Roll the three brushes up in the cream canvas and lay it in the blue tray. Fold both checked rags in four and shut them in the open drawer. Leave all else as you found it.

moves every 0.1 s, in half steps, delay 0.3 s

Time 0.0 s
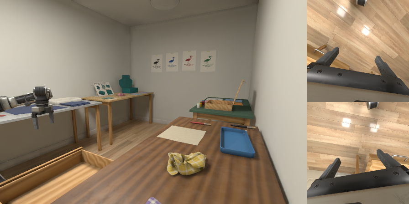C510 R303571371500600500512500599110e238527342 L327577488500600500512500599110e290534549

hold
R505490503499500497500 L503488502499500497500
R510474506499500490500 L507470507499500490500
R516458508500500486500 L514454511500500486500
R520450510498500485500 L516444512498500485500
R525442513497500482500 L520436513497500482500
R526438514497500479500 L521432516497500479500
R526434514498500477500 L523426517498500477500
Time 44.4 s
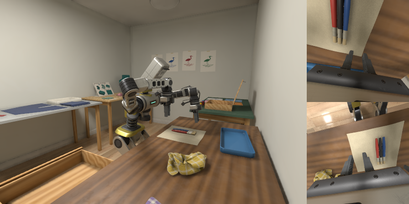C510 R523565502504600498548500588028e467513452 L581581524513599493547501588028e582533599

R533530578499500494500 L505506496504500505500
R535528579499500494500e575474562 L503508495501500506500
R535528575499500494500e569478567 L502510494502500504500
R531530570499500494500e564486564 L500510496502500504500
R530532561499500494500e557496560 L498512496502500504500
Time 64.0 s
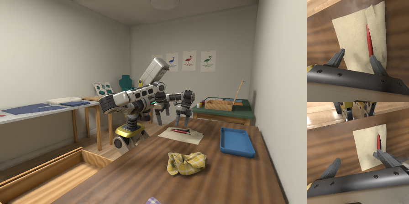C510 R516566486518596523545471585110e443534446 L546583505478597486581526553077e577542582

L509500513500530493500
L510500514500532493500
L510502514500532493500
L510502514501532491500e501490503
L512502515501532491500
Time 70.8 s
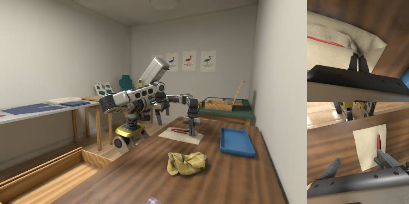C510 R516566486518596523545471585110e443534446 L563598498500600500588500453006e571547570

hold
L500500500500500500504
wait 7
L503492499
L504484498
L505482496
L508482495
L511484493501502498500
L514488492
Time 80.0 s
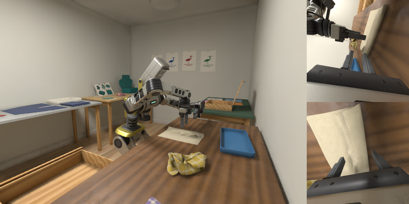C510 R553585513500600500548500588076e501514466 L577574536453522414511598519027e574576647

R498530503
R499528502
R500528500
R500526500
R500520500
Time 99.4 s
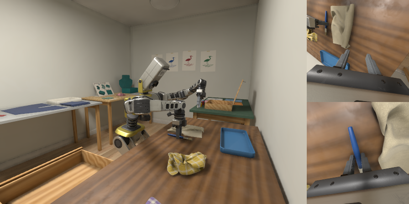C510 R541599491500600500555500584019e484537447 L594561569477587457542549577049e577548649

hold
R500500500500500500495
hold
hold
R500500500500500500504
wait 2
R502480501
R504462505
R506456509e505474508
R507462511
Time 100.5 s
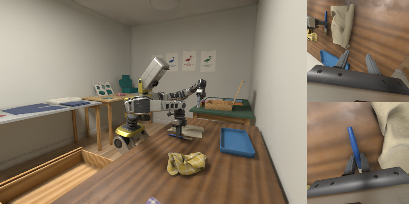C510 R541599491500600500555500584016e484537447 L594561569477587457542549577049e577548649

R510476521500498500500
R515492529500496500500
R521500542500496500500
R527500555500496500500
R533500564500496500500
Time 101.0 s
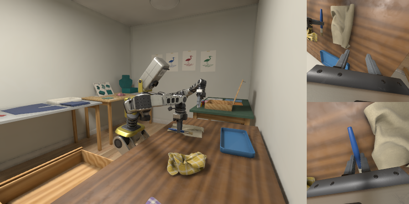C510 R542589494500600500554500584016e487532449 L594561569477587457542549577049e577548649

R535500567501496498500
R533500568501496498500e556488545
R530500564500496500500
R526500552500496500500
R521502542503496499500
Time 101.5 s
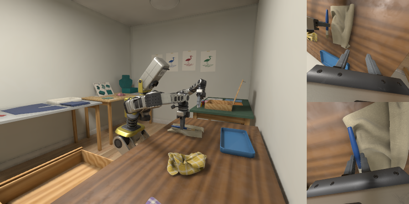C510 R550589510500600499551501586016e501530457 L594561569477587457542549577049e577548649

R514514530
R510528521500498500500
R506536513
R504538509
R501524506
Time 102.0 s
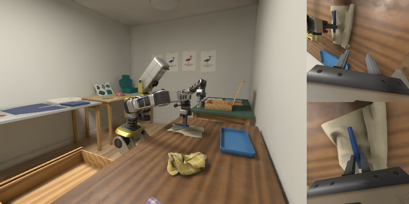C510 R557590523500600500548500588016e512530467 L594561569477587457542549577049e577548649

hold
R500500500
hold
hold
hold
R500500500500500500513
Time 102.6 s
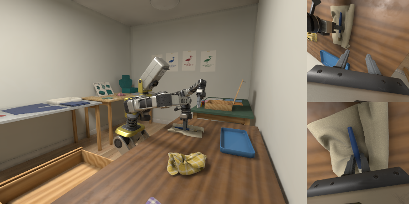C510 R558597525500600500548500588016e515533469 L594561569477587457542549577049e577548649

R500502500
R499504502
hold
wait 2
R502488501501500498500 L501502491503508499493
R502476501 L503504481503516499500
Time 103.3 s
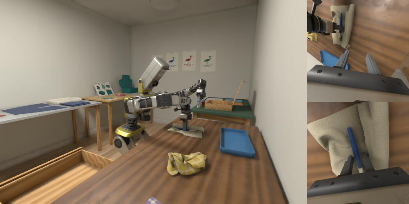C510 R558598526500600500548500588029e515533469 L594561569477587457542549577049e577548649

R501468498 L503506476504520498500
R501466498 L503508476504522498494
R500470500 L503508473504524498500
R497476501500502500500 L503508473505526496500e514490459
R497482501500510500500 L502510471506526494500
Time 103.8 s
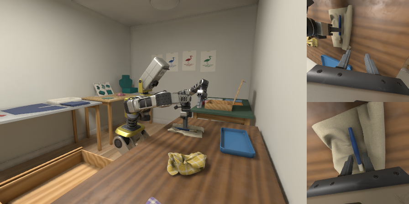C510 R558592526501600500548500588029e514531468 L595562565473589462552546572036e580547644

R498488503500518500500 L503512466506526494500
R494494506500526500500e497484505 L505514463504524493500
R490494508500532500500 L505514463504524490500
R485494512500534500500 L504516460505526489500
R480496513500534500500 L503518457505526489500e504484453
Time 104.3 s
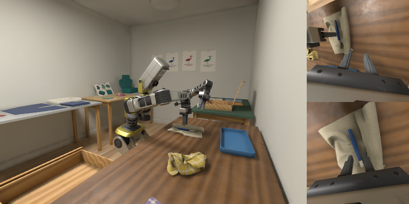C510 R558587526501600500556499583029e513528469 L595565556469591474570541559036e584546631

R479496515500536500500 L503520457506526490500e500478455
R477496518500536500500 L503520457505526489500e501484451
R475498520502536501500 L501522458505526489500
R475498520500536500500 L500522460505526489500
R477498518500536500500 L496522462506528490500
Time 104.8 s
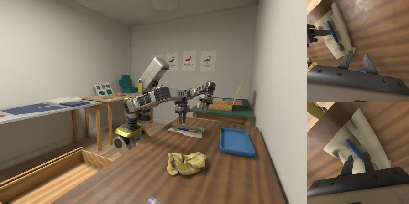C510 R553586530501600500580499560029e512524470 L596570545473595486586531541036e585542617

R479498518500538500500 L495522463504528490500
R480500516500538500500 L493520467502528489500
R482500517500536500500 L490520470500528488500
R485502516500536500500 L490520470499530490500
R488502516500534500500e499482513 L490520470498530492500
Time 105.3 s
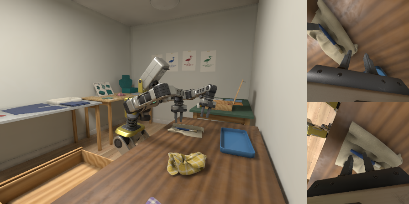C510 R546585535501600500596499528029e512520472 L595576534480598496596520518036e584542603

R488504516502534501500 L491520473498530492500
R488504516500534500500 L490518475498528492500
R489506514500532500500 L490518475498528492500
R489506514500530500500 L492518476498526492500
R489506514500528500500 L492516479498524492500
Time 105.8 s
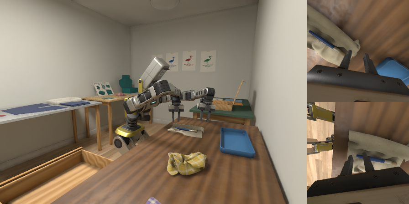C510 R542586539501600500600499494029e512516475 L593582526488599500599512489036e583543596

R491506514500528500500 L494514480498524492500e495494485
R492506512500526500500 L493514481500522493500e495498485
R492506512500524500500 L492514483500520493500e496502488
R494506510500520500500 L492512486499518494500
R495506508500518500500 L496510488499516494500
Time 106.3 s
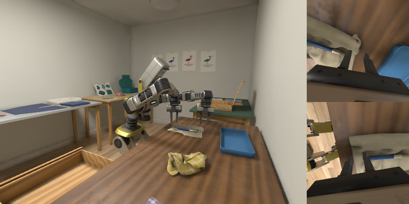C510 R540588543500600499594499466029e513513479 L590586520496600500594504465036e581544591

L498506492499510497500
hold
R499500502 L500500500
hold
hold
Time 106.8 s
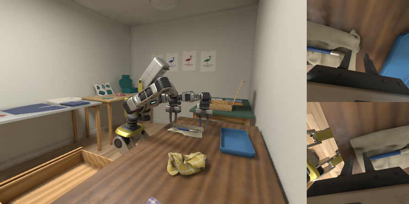C510 R538589545500600499588499452029e513512482 L589589517500600500588500453036e581545588

hold
R500508500 L500508500500500500494
R500516500 L500514500
R500520500 L500520500
R500522500502502501500 L499522502
R500524500 L499524502
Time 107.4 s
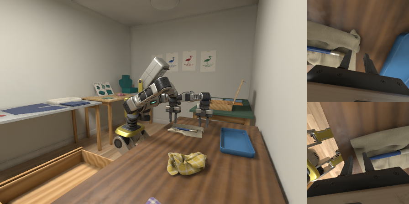C510 R538590546500600499588499453029e514512482 L589589517500600500588500453033e581545588

R500524500 L498524499
R498520499 L498522499
R499516502e504500505 L500516500
R499510502 L500508500
hold
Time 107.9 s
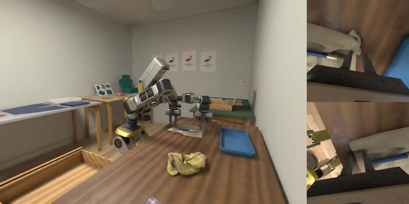C510 R538596546500600500588500452029e516515482 L589596517500600500588500453030e581548589

hold
hold
hold
R501500498500500500493 L500500500499500502493
hold
R502500501500500500493 L500500500500500500493
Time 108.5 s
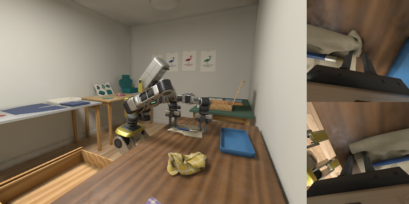C510 R538598546500600500588500452029e516515483 L588598517500600500588500453030e581549589

L500500500500500500493
R500500500500500500494 L500500500500500500493
L500500500500500500493
R500500500500500500497 L500500500500500500495
L500500500500500500497
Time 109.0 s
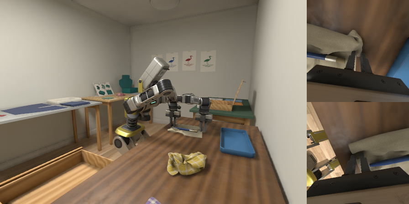C510 R538598546500600500588500452015e516515483 L588598517500600500588500453016e581549589

R500500500500500500497
L500500500500500500497
hold
hold
hold
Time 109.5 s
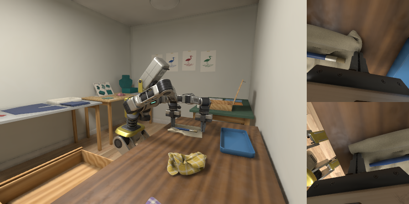C510 R538598546500600500588500452002e516515483 L588598517500600500588500453003e581549589

R497502501500500500504
L502502501500500500504
hold
hold
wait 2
L501500498
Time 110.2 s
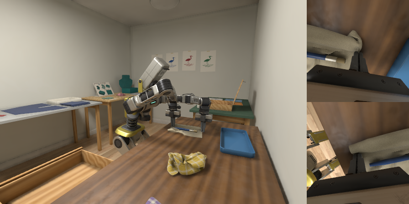C510 R538598546501600500588499452002e516515483 L588598517499600500588500453002e581550589

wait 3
R500494500 L500492500
R500484500501498503500 L500482500499502497500
R499476502 L502474501
R501472503 L502472504
R504470509 L505470508
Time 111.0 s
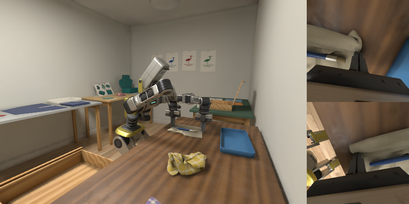C510 R538597546500600500588500452002e516515483 L588597517500600500588500453002e581549589

R506470513 L508470510
R507470519 L511470516
R508474524 L515472521
R511480528 L517480525
R511488528 L519488526
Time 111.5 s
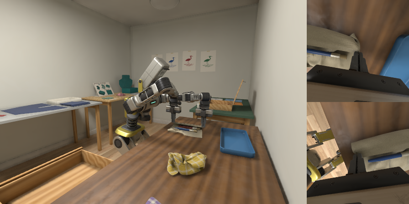C510 R539589548500600500588500452002e515512483 L590589519500600500588500452002e581546590

R513494532 L521492530
R514496537 L522494533e507490530
R514498537 L522498533
R514500535 L521500530
R511506531 L520504529
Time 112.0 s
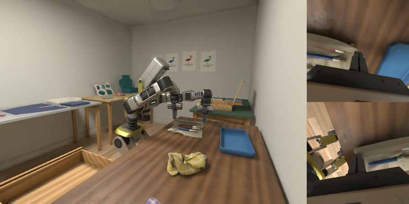C510 R543584556500600500588500452002e517511490 L594584527500600500588500452002e583544596

R510510530e512502529 L517510525
R509516527 L517514522
R507518526 L516518520
R505520522 L515518517
R503518518 L512516515
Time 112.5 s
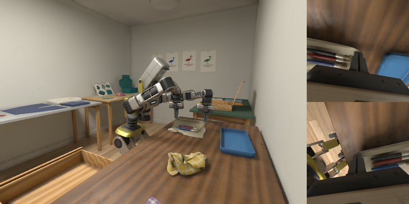C510 R547585564500600500588500453002e521512498 L599585535500600500588500452002e585544604

R500510512 L509510508
hold
R496502502 L504502498
hold
hold
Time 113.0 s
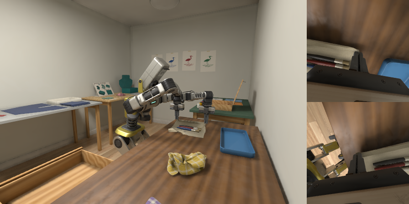C510 R549589568500600500588500452002e524514503 L601589539500600500588500452002e585546608

R493494496 L500494493
R492488490 L499486487
R490484486 L497482482
R489484484 L496482481
R488484481501498503500 L493484477
R485488479 L493486474
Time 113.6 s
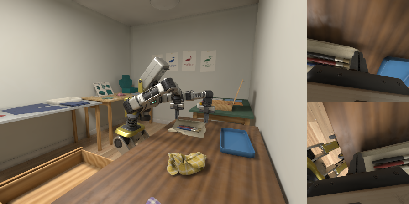C510 R549587566500600500588500452002e523514502 L600587537500600500588500452002e585545607

R484494476 L491492473499498497500
R484498473 L488496471
R482500472 L486500470
R482502469 L485502467
R480504468 L485504467
